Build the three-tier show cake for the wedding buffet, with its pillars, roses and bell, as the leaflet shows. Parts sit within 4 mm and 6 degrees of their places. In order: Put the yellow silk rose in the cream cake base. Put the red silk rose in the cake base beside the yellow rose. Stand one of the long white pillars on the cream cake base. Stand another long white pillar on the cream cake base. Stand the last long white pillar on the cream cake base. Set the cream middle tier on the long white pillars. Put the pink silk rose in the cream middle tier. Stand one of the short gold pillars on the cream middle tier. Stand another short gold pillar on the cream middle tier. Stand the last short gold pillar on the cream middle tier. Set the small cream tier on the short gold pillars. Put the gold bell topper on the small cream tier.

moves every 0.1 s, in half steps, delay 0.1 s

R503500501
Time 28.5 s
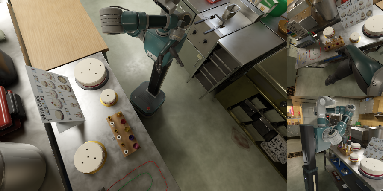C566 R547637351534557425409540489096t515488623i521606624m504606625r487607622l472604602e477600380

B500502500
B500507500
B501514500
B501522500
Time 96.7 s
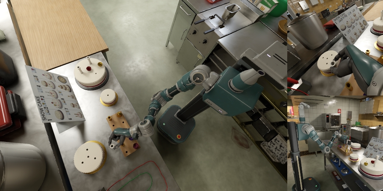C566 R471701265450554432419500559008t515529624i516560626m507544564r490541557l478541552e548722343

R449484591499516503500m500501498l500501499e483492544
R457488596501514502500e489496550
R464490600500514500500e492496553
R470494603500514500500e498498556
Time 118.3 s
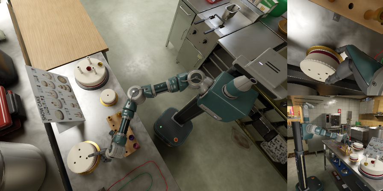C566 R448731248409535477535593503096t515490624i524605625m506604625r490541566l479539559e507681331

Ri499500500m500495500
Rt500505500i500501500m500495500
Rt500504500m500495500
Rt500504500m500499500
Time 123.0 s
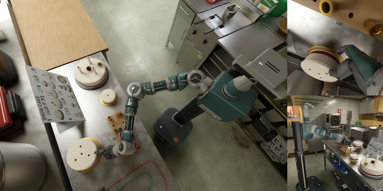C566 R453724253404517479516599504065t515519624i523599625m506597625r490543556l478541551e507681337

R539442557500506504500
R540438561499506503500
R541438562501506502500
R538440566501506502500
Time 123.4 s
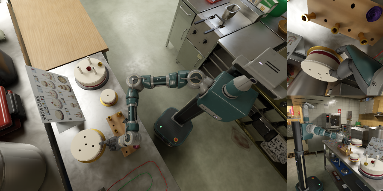C566 R460712266403516482516599504065t514519624i523599625m506597625r490543556l478541551e505676349

R535444568501506502500
R530446572500508504500
R526448576500508504500
R521454581501506502500
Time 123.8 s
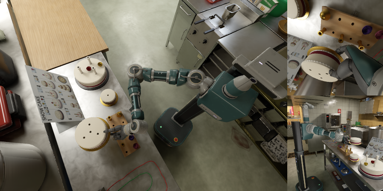C566 R467701282402516487516599503065t514519624i523599625m506597625r490543556l478541551e505671362

R517458585501506502500
R511466588502508504500
R505470589
R501476589499506503500
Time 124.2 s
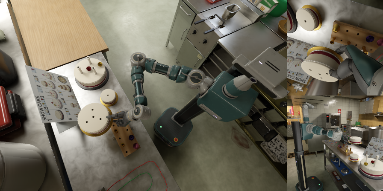C566 R469692303402516491516599504065t514519624i523599625m506598625r490543556l478541551e511661383

R495480591499508503500t503529492i500486503
R491486593501506502500
R489490592501506502500
R486490591502506504500
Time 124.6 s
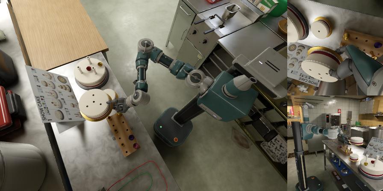C566 R467689323401516496516599503065t515519624i524600626m506597625r490543556l478541551e522651400

R483492590502506504500e564460564
R481494589501506502500
R478494588501506502500
R476496589501504502500
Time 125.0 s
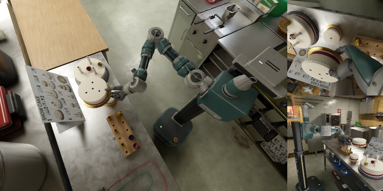C566 R463689341401516500516599503065t515519624i524600626m506597625r490543556l478541551e532645410

R474496588499504503500
R471498587499506503500
R467498585502506504500e541484520
R465500584502506504500e535490517
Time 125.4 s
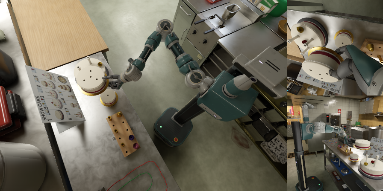C566 R455689362401515504515599503065t515519624i524600626m506597625r490543556l478541551e546637419

R462502583501506502500e525488510
R459502582501506502500e517492507
R459502580e511496504
R460504577501504502500e502498499
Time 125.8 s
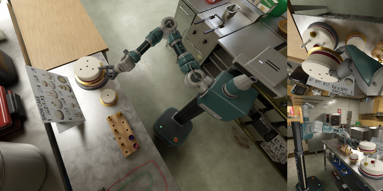C566 R447690378401515508515599502065t515519624i524600626m506597625r490543556l478541551e550635420

R460504575501506502500e494500496
R464502564e495502498
R472502551502504504500e492504497
R480500536e489506496
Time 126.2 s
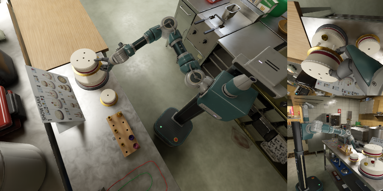C566 R438691394402515511515599502065t515519624i524600626m506597625r490543556l478541551e550635420

R487500524
R494498512
Ri499486502m500482500
hold
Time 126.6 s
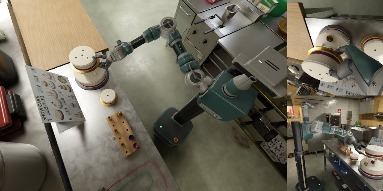C566 R435692399402515512515599503065t515519624i524600626m506597625r490543556l478541551e550635420

hold
hold
hold
hold
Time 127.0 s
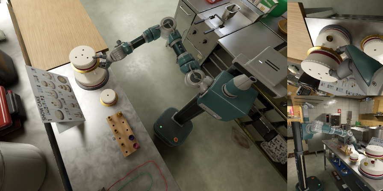C566 R435692399402515512515599503065t515519624i523600626m506598625r490543556l478541551e549635420

R503496496
hold
hold
hold
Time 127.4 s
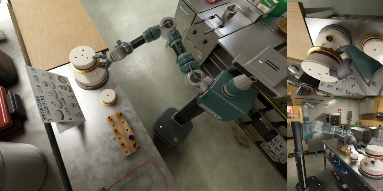C566 R435691398402515512515599503065t515519624i523600626m506598625r490543556l478541551e549635420

R502508495498504501500
R500516491496506502500
R501518493498504501500
R501514497
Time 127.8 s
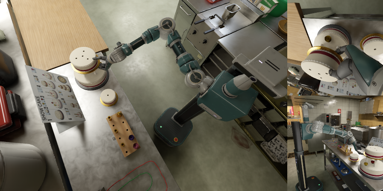C566 R434695397402516514516599500065t515519624i523600626m506598625r490543556l478541551e548636419

R502512499
R504510498
R504510498
R504510498
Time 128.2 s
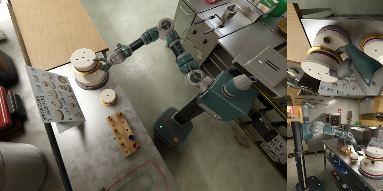C566 R434698397402516514516599500065t515519624i523600626m506598625r490543556l478541551e547636419

hold
hold
hold
R502500499500502500500t501522495i500490502m500487500
Rt500508499i500497501m500495500
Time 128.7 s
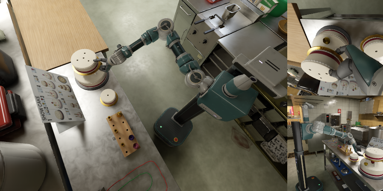C566 R435698397402516514516599500065t515518624i523600626m506597625r490543556l478541551e547637419

Rt500499500i500501500m500501500
Rt500499500i500501500
Rt500499500i500502500m500502500
Rt500499500i500502500m500503500
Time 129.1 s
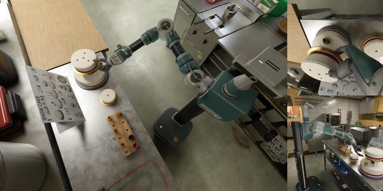C566 R435699397402516515516599500069t515516625i523601625m506599625r490543556l478541551e546637419

Rt500494499i500503499m500506500r500499501l500499501
Rt500484499m500507500r500497503l501498503
Rt500476499i500503499m500505500r500498506l501498505
Rt501479499r500499504
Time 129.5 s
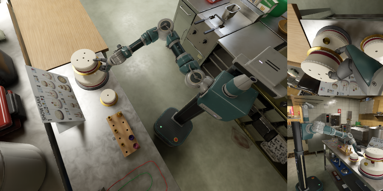C566 R435699397402516515516599500083t515506624i523603625m506605625r490541558l478540553e546637419

Rt500486499i500504499r500500503
Ri500501499r500500502l500500502
R502498499r500500502
Rr500500502l500500502
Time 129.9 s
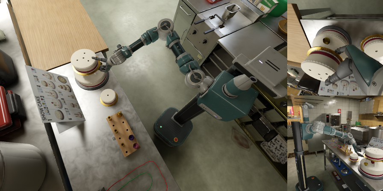C566 R435699397402516515516599500096t515487623i523605625m506606625r490540562l479539556e546637419

Rr500500502
R507504497i501504499r500500502l501500502
R516510497r500500502
R533508495
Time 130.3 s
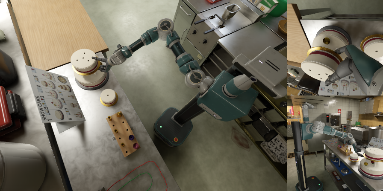C566 R435699397402516515516599500096t515487623i524603625m506606625r490540565l479539559e547636419

R548502493i500502499r500500501l500500501
R548498490e528496513
R539498493
R521500497
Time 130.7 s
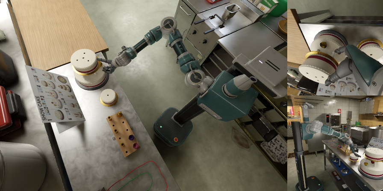C566 R443700396402516515516599500096t515487623i524603625m506606625r490540566l479539560e552635421

hold
R501500497
hold
hold
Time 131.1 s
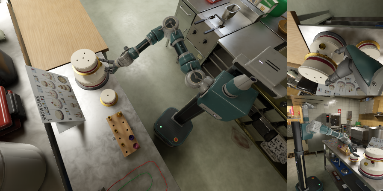C566 R446700396402516515516599500096t515487623i524602625m506606625r490540566l479539560e553635422

Ri499504499m500493500
Ri496504498m498467494
Ri493503498m499444473
Ri493501499m500448457
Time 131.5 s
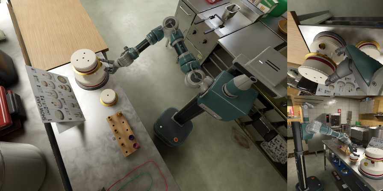C566 R446700396402516515516599500087t515487623i520605624m503573618r490540566l479539560e553635422

Rm503470460
Rm502491477
Rm500497492
Rm500500494
